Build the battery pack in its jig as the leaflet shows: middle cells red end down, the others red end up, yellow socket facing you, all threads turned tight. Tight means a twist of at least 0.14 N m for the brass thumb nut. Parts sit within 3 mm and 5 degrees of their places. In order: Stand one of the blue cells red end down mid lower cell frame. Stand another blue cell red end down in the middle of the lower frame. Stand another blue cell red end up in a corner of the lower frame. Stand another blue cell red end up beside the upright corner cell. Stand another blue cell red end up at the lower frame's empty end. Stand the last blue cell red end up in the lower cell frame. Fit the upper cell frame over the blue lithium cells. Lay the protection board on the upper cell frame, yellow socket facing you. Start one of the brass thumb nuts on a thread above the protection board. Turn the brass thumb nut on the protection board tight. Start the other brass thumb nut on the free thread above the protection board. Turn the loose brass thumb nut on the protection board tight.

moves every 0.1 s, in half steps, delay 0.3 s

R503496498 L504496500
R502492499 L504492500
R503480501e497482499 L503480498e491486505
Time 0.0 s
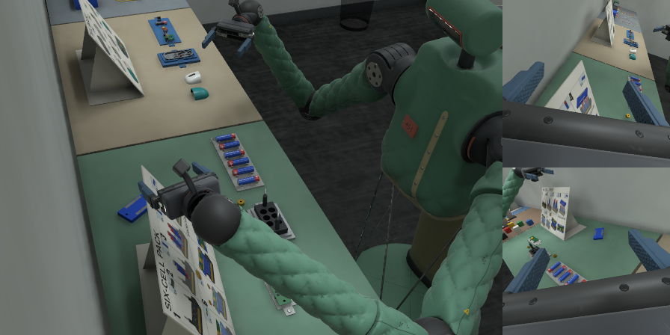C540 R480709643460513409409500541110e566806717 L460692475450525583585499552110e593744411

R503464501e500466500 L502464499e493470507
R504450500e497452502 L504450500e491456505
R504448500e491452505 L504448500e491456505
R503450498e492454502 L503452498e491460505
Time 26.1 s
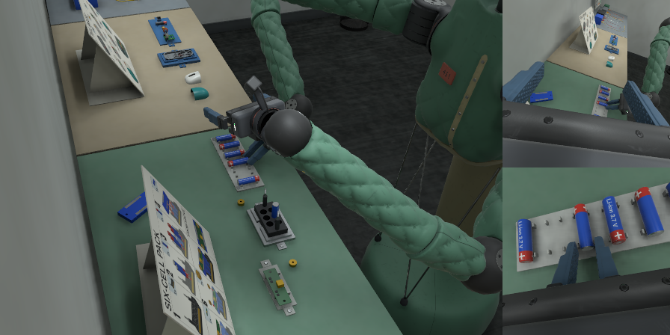C540 R501773589433571476467500594024e516680714 L491669509449525582585499553110e625721445

hold
R502480499
R502460499502500499500
R502434496500500496500e506462506
R504410491499502491500e509448506
R507392477500504477500e509438499
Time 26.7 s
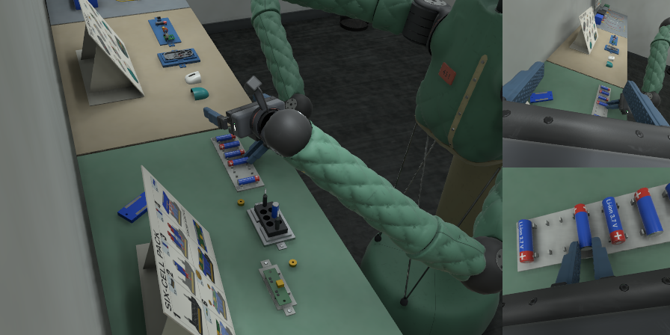C540 R501773589433571476467500594017e516679715 L491670509449525582585499553110e625721445

R510386459498506462500e507432489
R515392437496508451500e499438463
R519410420497510445500e488454437
R522430402500512439500e476470407
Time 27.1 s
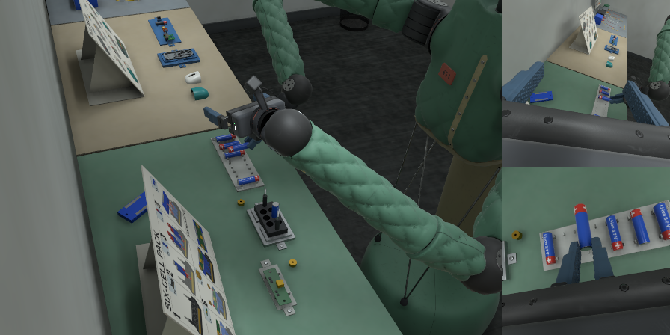C540 R501755587440576477468503595017e518669717 L491669510449526582585499553110e625721445

R526450388501514432500e468492386
R530470376504516425500
R529488375505518424500
R529502375508518425500
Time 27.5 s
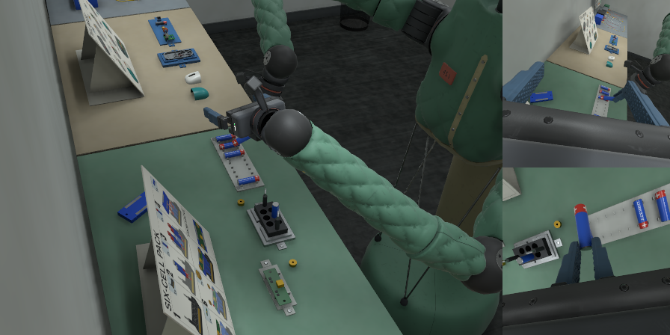C540 R505735571473594479480516597017e517657706 L491669509449525582585499553110e625721446

R528508377511516425500
R527516390515516425500
R523524411516514430500
R517544443510510452500
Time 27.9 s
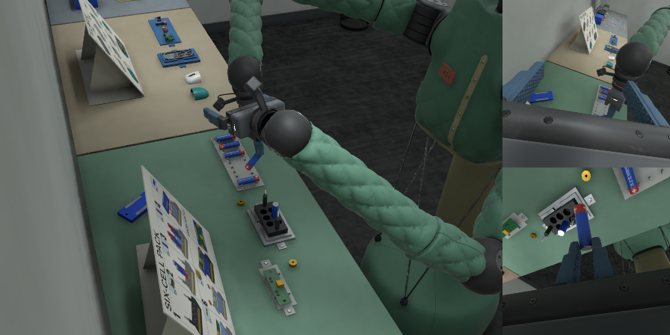C540 R509732547519597482500518598017e509663678 L491670509449525582585499553110e625721445

R510564478504504476500e500568446
R504564500502502492500
R502552503
R502536503
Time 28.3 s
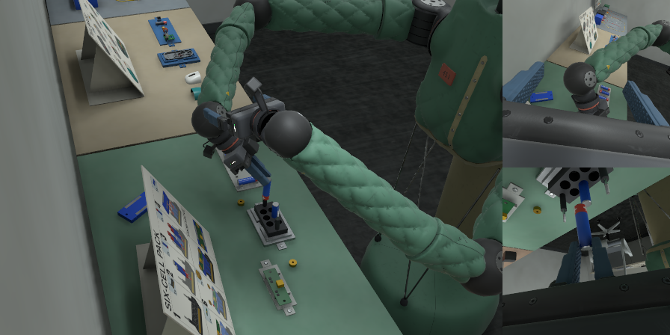C540 R514737524565575487516502599017e506681654 L491670509449525582585499553110e625721445

R499524503
hold
R501502502
hold
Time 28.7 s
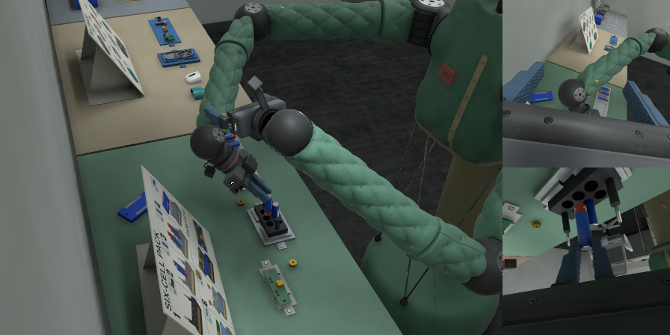C540 R515750522570571488518500598017e506688651 L492669509449525582585499553110e625721445

hold
hold
hold
R500496504
R500496507
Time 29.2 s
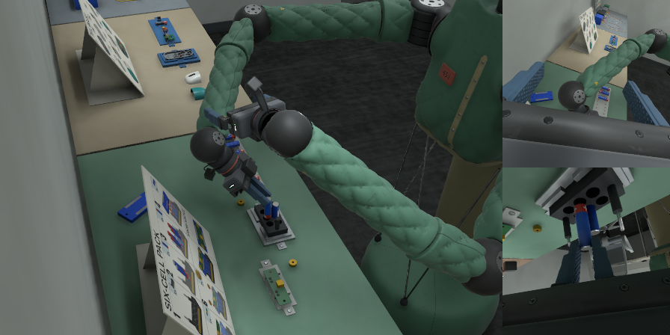C540 R515752522569571488518500598017e506689651 L491669509449525582585499553110e625721445

hold
hold
hold
R501498502
R501500502
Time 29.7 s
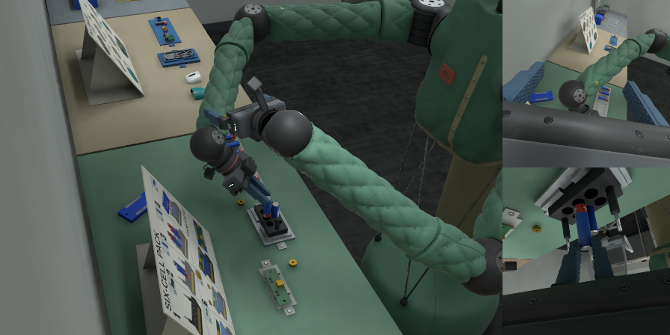C540 R515752523569571488518500598017e506689652 L491669509449525582585499553110e625721445

R501502502
R501504502
R501504502
R499504503
R499504503
R501504502
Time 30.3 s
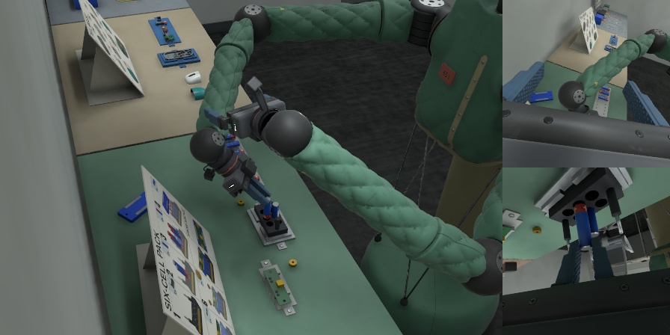C540 R515753523569571488518500598017e506689652 L491670509449525582585499553110e625721445

R501506502
R502508503
R502508503
R501506502
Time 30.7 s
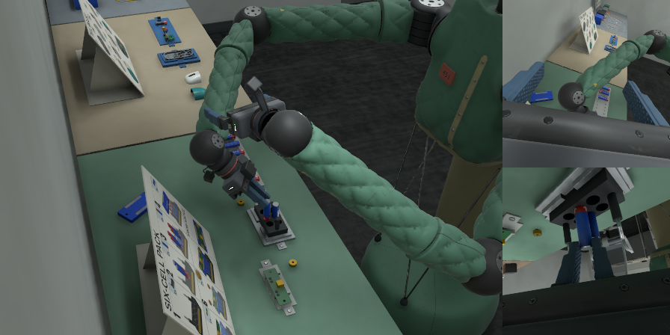C540 R514755523569571488518500598017e506690651 L491670509449525582585499553110e625721445

R501506502
R501508502
R501508502
hold
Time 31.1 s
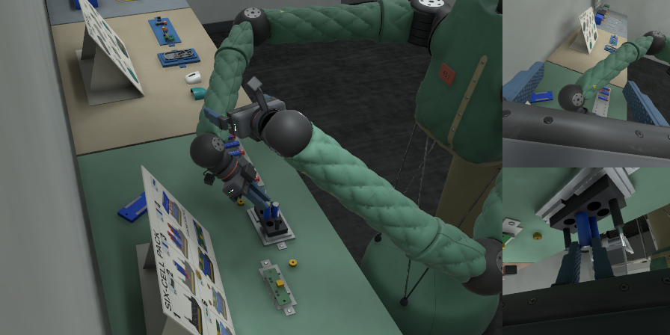C540 R514757523569571488518500598017e506691651 L491670509449525582585499553110e625721445

R502498503
hold
hold
R501496502
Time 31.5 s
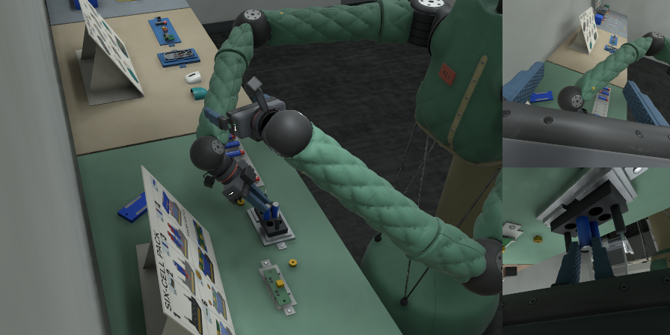C540 R514759523570571488518500598017e506692651 L491670509449525582585499553110e625721445

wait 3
R501496502500500500510
R501498502500500500503
hold
hold
R502496503
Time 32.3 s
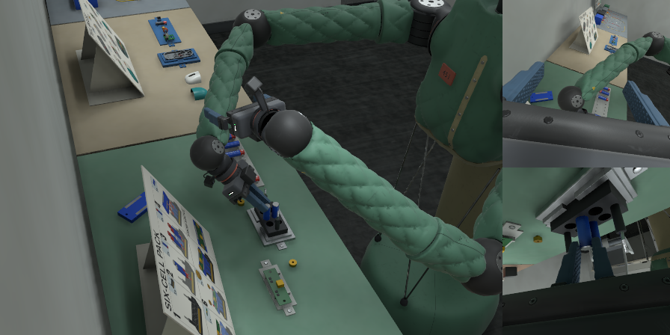C540 R514759523569571488518499598017e506692651 L491669509449525582585499553110e625721445

hold
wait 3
R501482502
R500466504498498501500
R492452521498494504500
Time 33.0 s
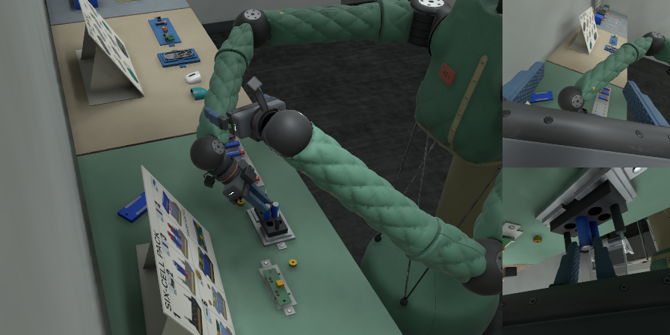C540 R514759523569571488518499598020e506692651 L491670509449525582585499553110e625721445

R482446544498492508500
R466458579497486514500
R456476609498482515500
R447486624498480515500
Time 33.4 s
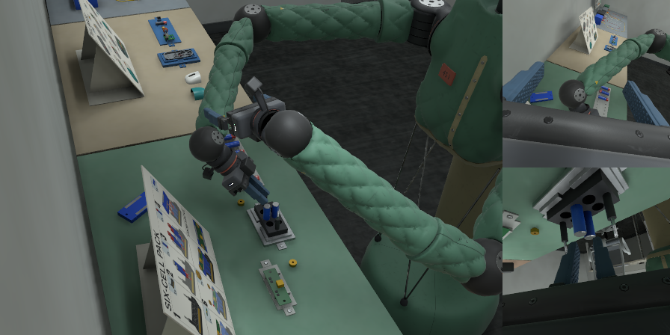C540 R513751526568572489515501599020e506689653 L491670509449525582585499553110e625721445

R448490623497480514500e503488573
R447494621498482513500e505488570
R449498620499482514500e508494570
R448502623501480513500e510500571 L503498501
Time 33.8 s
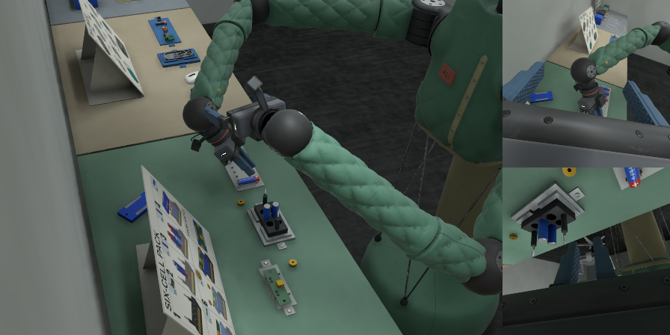C540 R503747549560580496502504600020e506683670 L491669509449525582585499553110e625721445

R449506620500480512500e512502565
R450516617500480512500e511506557
R452526614503480512500e513512555
R458540603503480512500e511518545
